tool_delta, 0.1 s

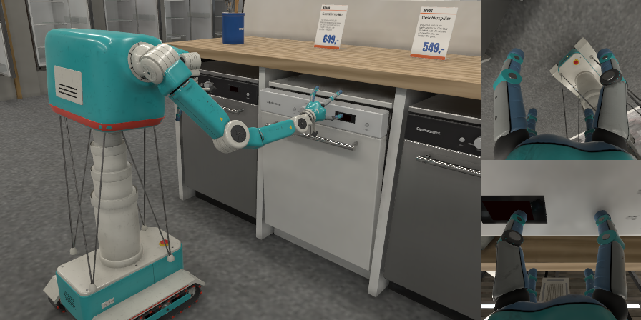R 346 392 1617, 67 -24 70, -63 -69 37, 126, tips 0 -70 124, 69 0 125, 0 73 123, -73 0 123. L -195 456 1659, 0 100 0, 72 0 -69, 126, tips 0 73 123, 73 0 123, 0 -73 123, -73 0 123. Camera 1222, 0 37 93, 100 0 0

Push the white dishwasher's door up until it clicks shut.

R502499534499499501500t500500499i497500501m500499500r500500500 L500500500
